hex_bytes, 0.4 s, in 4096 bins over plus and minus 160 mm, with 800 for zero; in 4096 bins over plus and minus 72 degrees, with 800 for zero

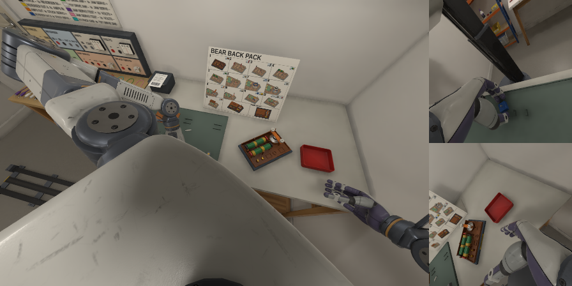R 381 486 101, -74 41 53, 66 60 45, 96, tips 15 -12 123, 21 106 124, 4 106 125, -13 107 122, -28 104 102. L -177 607 286, 0 100 0, -17 0 98, 29, tips 15 -25 125, 24 -69 125, 6 -69 126, -10 -40 66, -21 -39 60. Base. Head 47 60. Camera 632, 0 87 49, 100 0 0

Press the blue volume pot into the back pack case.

800800800800800800000800800800800800800800800800800800800800800800800800800800800800E0F7FF78A801801870801800887802800800800800800800800800800800800
